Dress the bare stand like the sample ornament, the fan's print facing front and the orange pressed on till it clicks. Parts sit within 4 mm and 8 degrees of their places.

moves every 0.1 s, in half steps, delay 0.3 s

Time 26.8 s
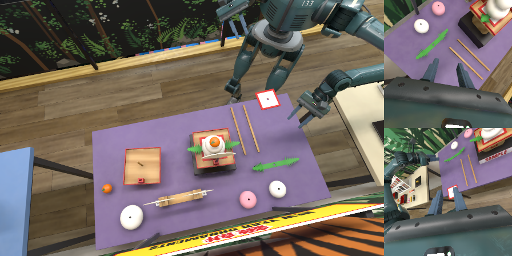C570 R548659406545563436412544481026e487658498 L604703329459582460430500572044e699654370

B499510492
B499508494
B500506495
hold
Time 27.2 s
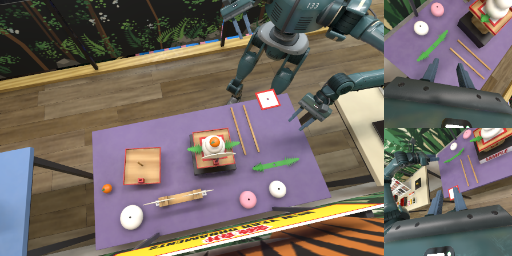C570 R551659405543563435412544484026e494658499 L604703327457582462433500574044e701654364

hold
hold
hold
hold
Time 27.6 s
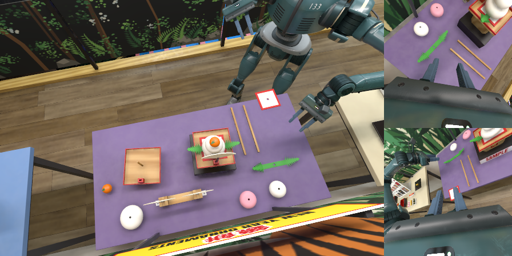C570 R552659405542563434411544485026e496658500 L605703326457582462434500575044e702654362

hold
hold
R500506498
R500514492502502498500
R500524486504502496500
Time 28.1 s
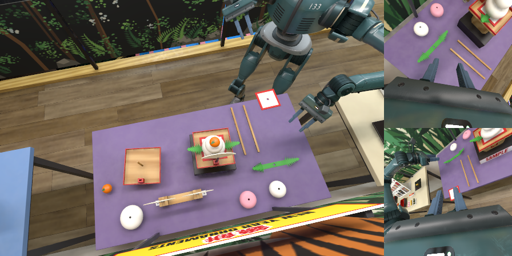C570 R552659405542563434411544485026e496658500 L605703326457582462434500575044e702654362

R503532482504502494500e496522486
R503542480504502492500e497530484
R507552478506504490500e497536482
R509560476508504488500e497540478
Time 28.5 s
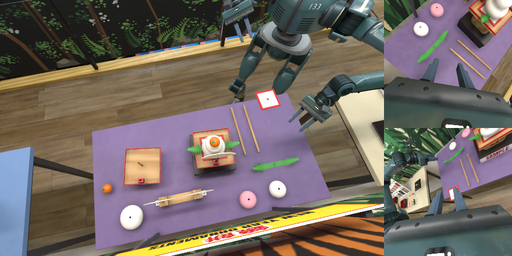C570 R552662403543563435412546487026e496659499 L605703326457582462434500575044e702654362

R511568474508506486500e501548478
R513576474508506486500e503552478
R519582477509506484500e505560482
R525586481509506482500e509566484
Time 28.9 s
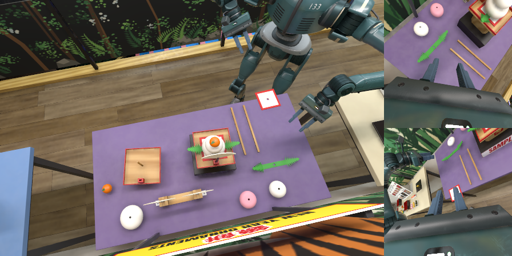C570 R553674398546563437416553492026e495666495 L605703326457582462434500575044e702654362

R529590485509508482500e512570488
R532592489509508480500e516574493
R536592493511508480500e520576497
R540590499511508478500e526578503
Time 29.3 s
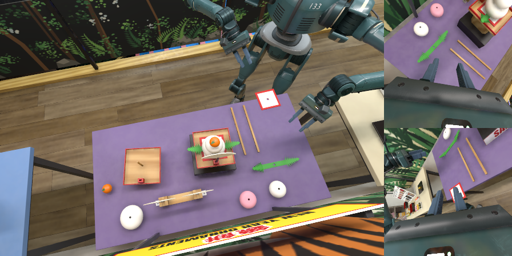C570 R558692393550561439422563499026e496679491 L605703326457582462434500575044e702654362

R544586504509510478500e530578509
R546584510509510478500e533576515
R548578512509510478500e537572519
R547572516509510478500e539566523
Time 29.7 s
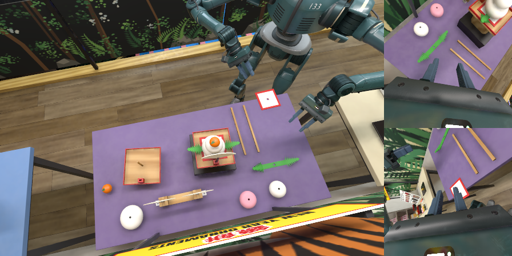C570 R564709392555558440432573507026e501695490 L605703326457582462434500575044e702654362

R545568520509512478500e543562528
R543560520509512480500e543556530
R541552519509510482500e543550530
R537546521509510484500e541542529
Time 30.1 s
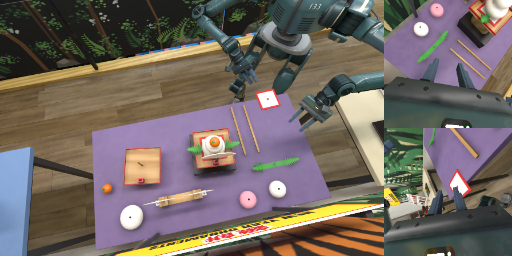C570 R574726395560553440445582517026e508710494 L605703326457582462434500575044e702654362

R533540519506510486500e537536531
R529532519504508488500e533528527
R523526517504508490500e527522523
R518520513504506492500e521516519
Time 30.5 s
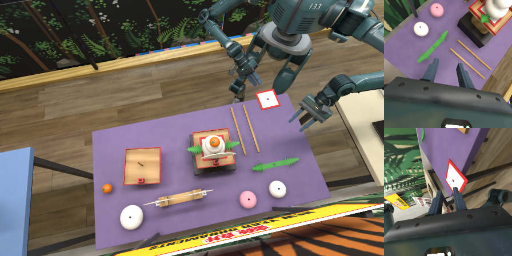C570 R583737399562548438458587526026e517721500 L605703326457582462434500575044e702654362

R514514508504504494500e518512513
R508508504502502496500
R504504502
hold
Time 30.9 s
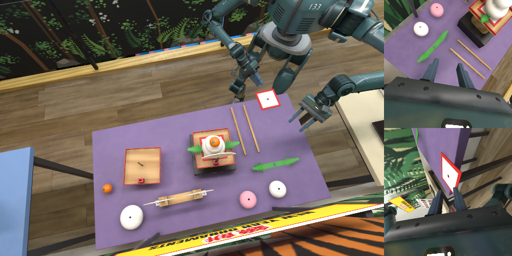C570 R589744403562546436467589532026e523726506 L605703326457582462434500575044e702654362

hold
R500502500
R498504500
R498506502
R500506502
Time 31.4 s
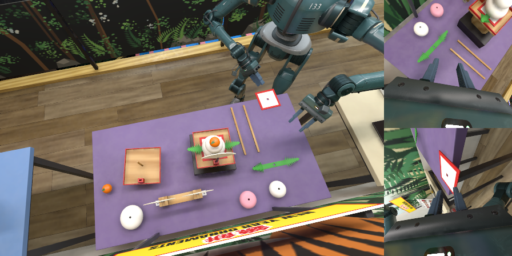C570 R589744403562545436468589532026e525727507 L605703326457582462434500575044e702654362

hold
hold
hold
hold
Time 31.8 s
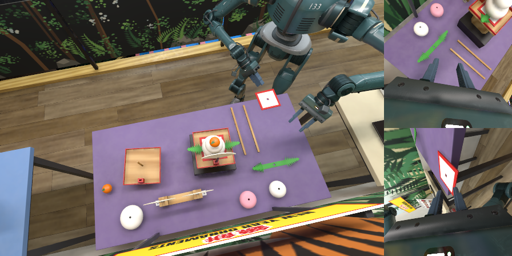C570 R589745403562545436468589532026e525727507 L605703326457582462434500575044e702654362

hold
R500504498496500496500
R500510496490500490500
R500516496486500486500
R500520498483500483500
R498522496481502483500
R498522494483502483500
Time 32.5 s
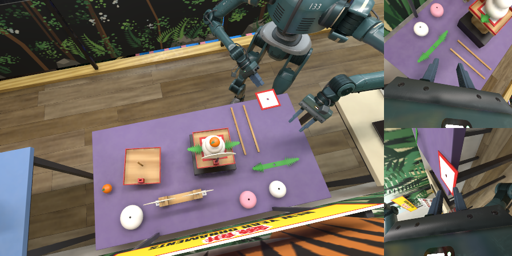C570 R589746403564541435471591530026e525727508 L605703326457582462434500575044e702654362

R498520494483502483500
R500518494481502483500
R506514488481502483500
R515508480484500485497
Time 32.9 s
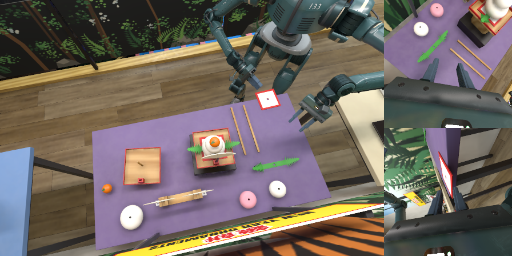C570 R589751402567525430483597518026e526727510 L605703326457582462434500575044e702654362

R523504475488500490497
R525502471492500494497
R525502473494500496497
R523500475494500496497
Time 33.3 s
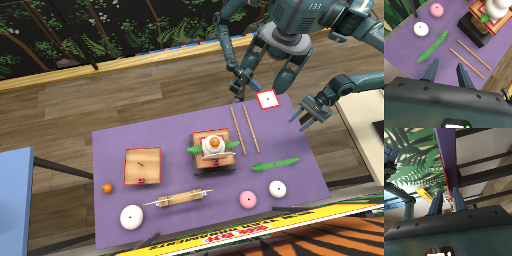C570 R590754400568509427494600507026e540735512 L605703326457582462434500575044e702654362

R514500486496500496497
R504500494498500498497
R500500500500500500497
R500500500500500500497
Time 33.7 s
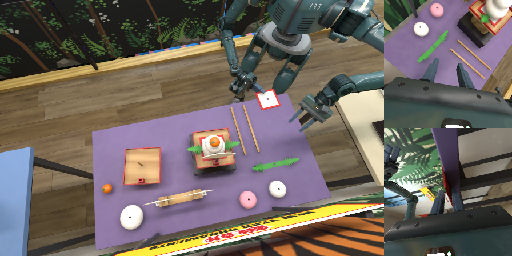C570 R596755394569501427499600501018e547739507 L605703326457582462434500575044e702654362

R500500500500500500497
R500500500500500500497
R500500500500500500497
hold
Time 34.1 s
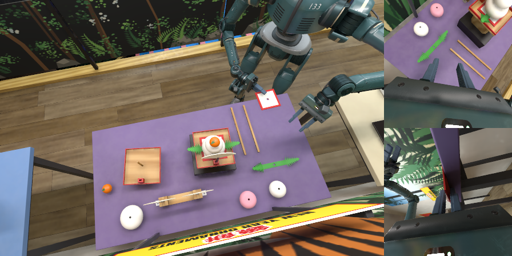C570 R596754393569500427500600500012e548740506 L605703326457582462434500575044e702654362

R500500500500500500497
hold
R500496500
R496484500
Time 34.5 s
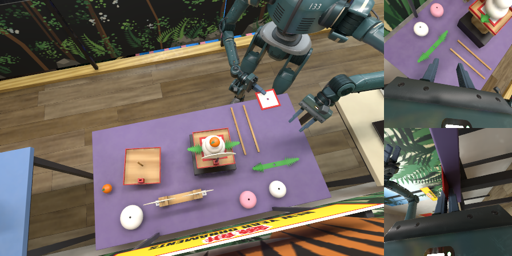C570 R596755393569500427500600500006e548740506 L605703326457582462434500575044e702654362

R488468500502502502500
R466456499502506502506
R442452498502508500500
R420450497502510500500
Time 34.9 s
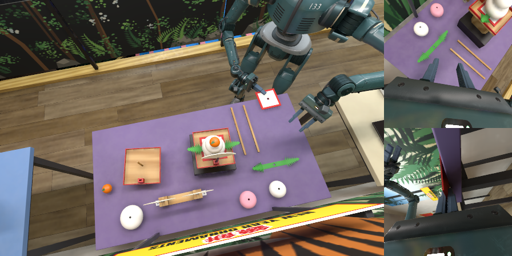C570 R596754393569500427500600500003e547739506 L605703326457582462434500575044e702654362

R406446495502512502500
R402446495504514502500
R402446495504514500500
R400448495502514500500
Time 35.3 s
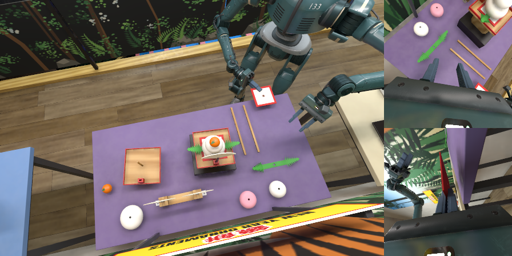C570 R585743393564502424499600502003e538735509 L605703326457582462434500575044e702654362

R400448497502514502500
R402448497504514502500
R402446495504514502500
R400446495504514502500
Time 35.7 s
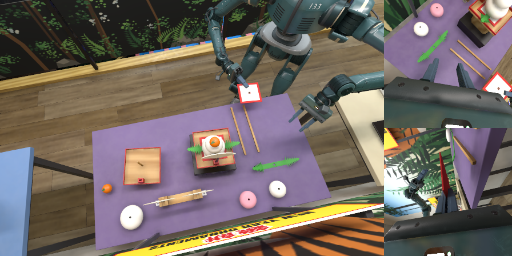C570 R564732392556504418499600504003e526726512 L605703326457582462434500575044e702654362

R400448495504514502500
R402450495504512502500
R402448497502514500500
R400448497502514502500
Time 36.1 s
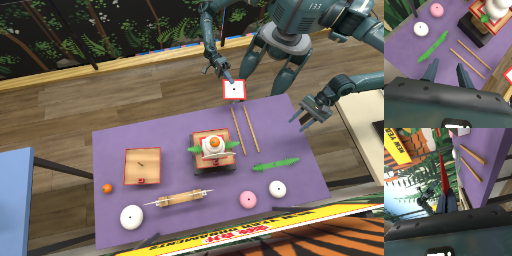C570 R543720391548508412497600507003e516716514 L605703326457582462434500575044e702654362

R400446497504514502500
R404448495504514502500
R412454495504512502500
R432466498502510500500
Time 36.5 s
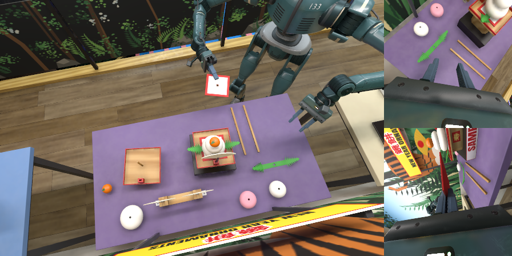C570 R522709390539510408497599510003e510708515 L605703326457582462434500575044e702654362

R454476498
R478488499500504500500
hold
hold
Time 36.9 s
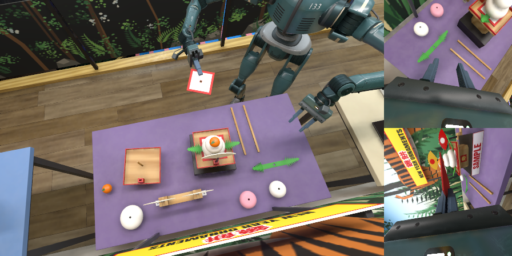C570 R504700389531513406497599513003e506701513 L605703326457582462434500575044e702654362

hold
hold
R500500500 B501499501
B504496504
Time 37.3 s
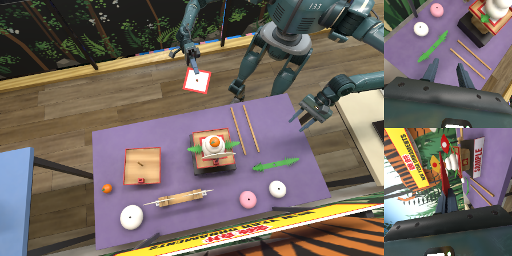C570 R501698389529513405497599513003e505700513 L605703326457582462434500575044e702654362

B508491508
B513486512
B517482516
B521478520
B525475524
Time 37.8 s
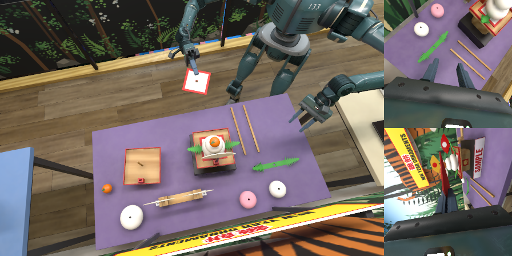C570 R501698388530513406497599513003e502700511 L604703326457582462434500575044e701654362

B528471527
B531468529
B533466531
B534465533
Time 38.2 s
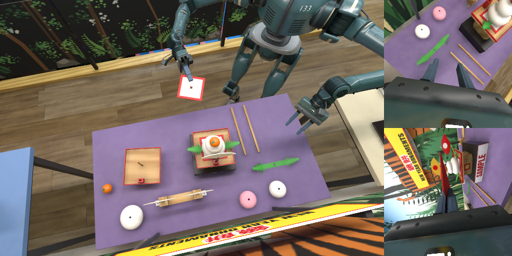C570 R493698378536513408496599513003e488700502 L600703322459582459429500571044e695654364

B536464535
B537463535
B537462535
B536463535
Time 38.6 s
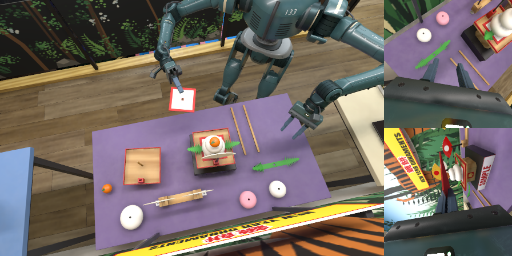C570 R483698363544513411495599512003e467700486 L595703317463582456423500564044e685654367

B536464534
B534465532
B532467530
B529470528
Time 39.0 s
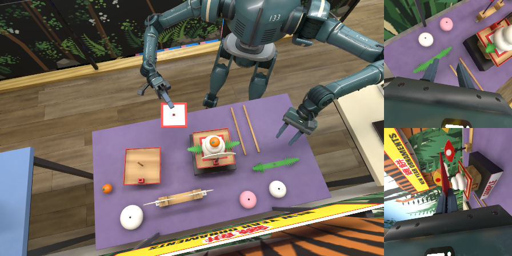C570 R473698344553513416494599512003e445700465 L589703310468582452417500556044e674654369

B526474525
B523477522
B519480518
B514484514
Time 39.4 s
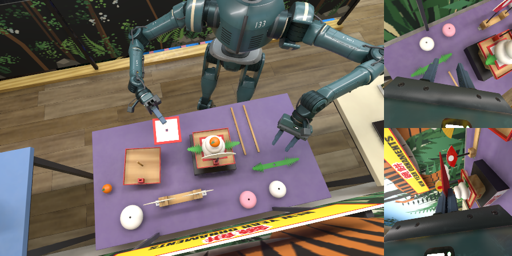C570 R466698327560513421493599511003e427700444 L585703303472582450412500548044e664654370

B510489510
B506494506
hold
hold
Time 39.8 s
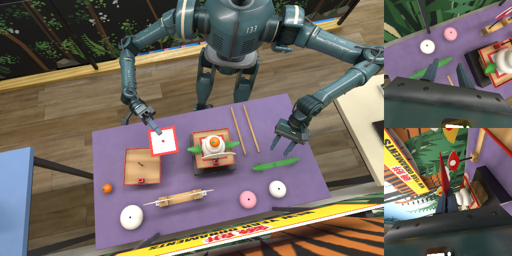C570 R463698316565513425493599511003e417700431 L583703299475582448410500543044e658654370

hold
hold
hold
R484506491500502500500
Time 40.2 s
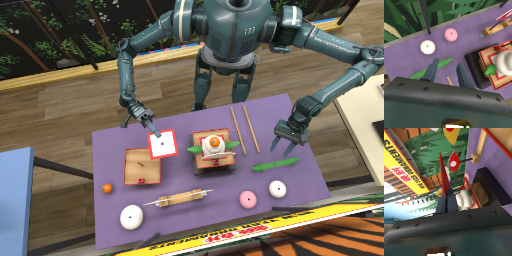C570 R463698314565513425492599511003e416700429 L583703298476582448409500542044e657654370

R467512479500504502500
R443520464502508502500
R427526455502512502500
R422528451502512502500
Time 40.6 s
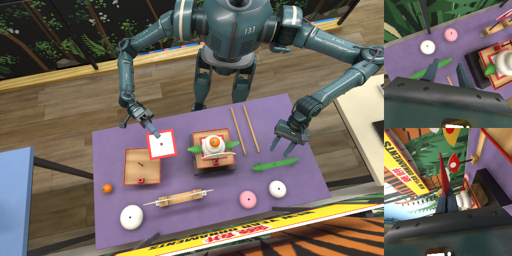C570 R460699313565513425492599511003e416700428 L583703298476582448409500542044e657654370

R424528453502512504500
R435524462504510504500
R451520470502508502500
R469518481500506502500
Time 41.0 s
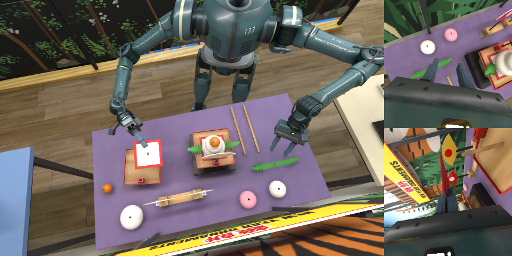C570 R448703305560515421492599512003e418703423 L583703298476582448409500542044e657654370

R484520489
R494516496500502500500
R498510500
hold
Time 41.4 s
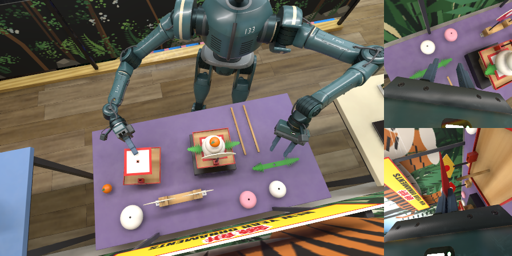C570 R437708298555517418491599514003e421703417 L583703298476582448409500542044e657654370

R500500500
R500500500
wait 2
R496504504500502500500
R494508506500504502500
R494510506500504502500
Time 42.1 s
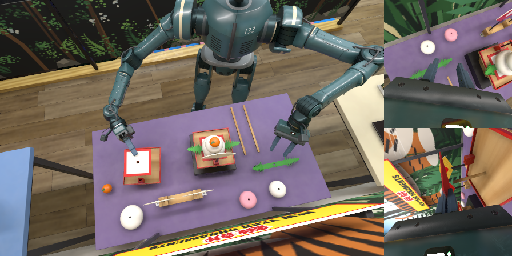C570 R436711298554517418491599514003e421704417 L583703298476582448409500542044e657654370

R498514502
R500514500
R500514500
R500512500
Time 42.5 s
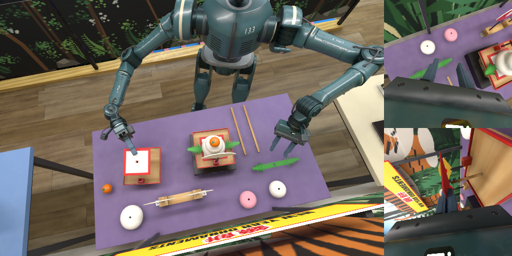C570 R435712299552518416490598515003e421705418 L583703298476582448409500542044e657654370

R500512500
hold
R500504500
hold
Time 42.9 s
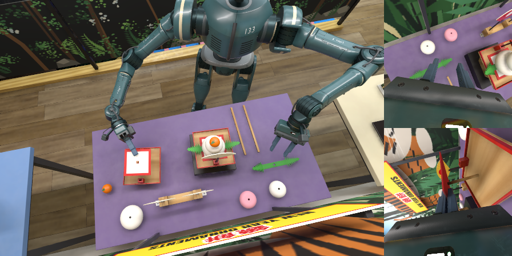C570 R435715299552517416490599514003e422706418 L583703298476582448409500542044e657654370

hold
R500516500
R500534500
R500550500
R500554500
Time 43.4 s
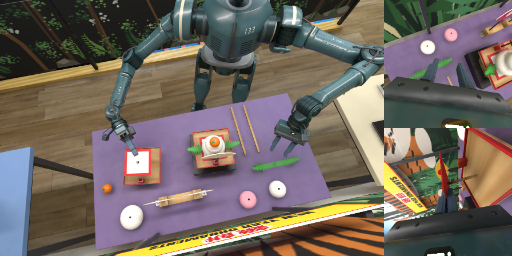C570 R435716299552518416490598515003e422706418 L583703298476582448409500542044e657654370

R500552500
R500546500
R502534500
R500524500500500500510
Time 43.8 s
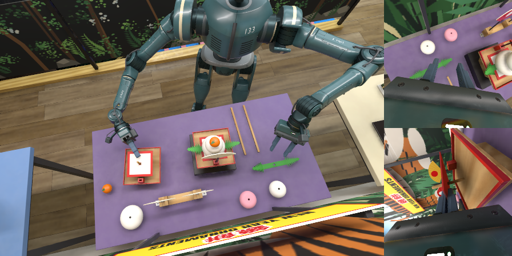C570 R435726299552518417490598515003e425710417 L583703298476582448409500542044e657654370

hold
R500500500
R500494500
R500494500
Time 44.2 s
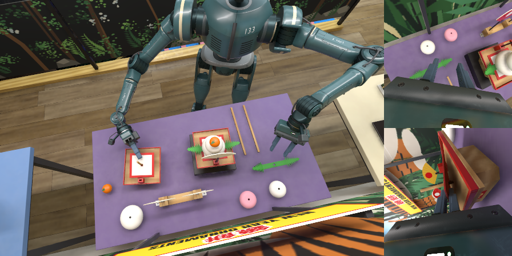C570 R435733299552517416490598515012e427713416 L583703298476582448409500542044e657654370

hold
hold
hold
R492500514504500500500 L504508500500506500500
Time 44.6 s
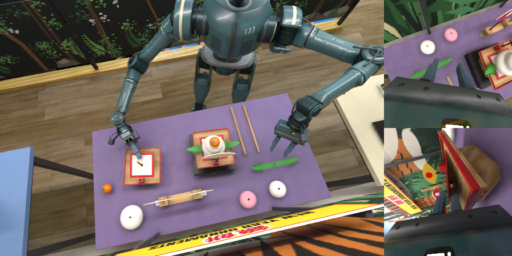C570 R435732299552518416490598515013e427713416 L583703298476582448409500542044e657654370

R483502527508500502500 L510520498500514500500
R477502539510500506500 L518534499500522500500
R474500543510500506500 L522544499500530500500
R474496543510500506500 L526548499500536502500
R475490541510500506500 L528550499498538502500
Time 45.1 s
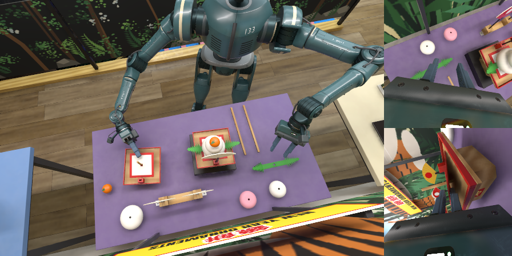C570 R434732300552519417490598516013e425712419 L583704298474582448411500545044e658655371

R477482537510500504500 L528550497498538500500
R479476535508500504500 L528552499498538500500
R489472528506498508500 L528552499500538500500
R505470518506496514540 L530552499500538500500
